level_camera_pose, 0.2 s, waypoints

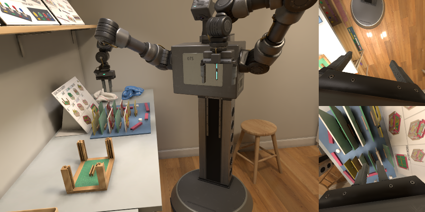R -352 370 1375, 0 100 0, -99 0 12, 26. L 221 237 898, 0 100 0, 86 0 -51, 110. Base. Camera 576, -3 34 94, 100 8 0
R412593594500600500401500512026 L555559474500600500586500449110 B500500500

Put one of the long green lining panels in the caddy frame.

R412592594500600501401500513026 B531502584
